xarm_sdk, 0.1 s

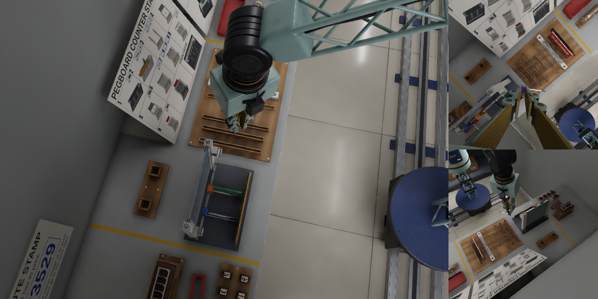R 998 89 265, 1 1 -100, -76 -65 -2, 12. Camera 958 441 1096, 7 -31 -95, -98 -22 0
arm.set_servo_cartesian([998.3, 88.8, 264.7, -179.0, -0.1, -49.6])
arm.set_gripper_position(57)

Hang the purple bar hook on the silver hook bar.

arm.set_servo_cartesian([1006.5, 117.4, 276.7, -178.5, 0.1, -58.6])
arm.set_gripper_position(0)
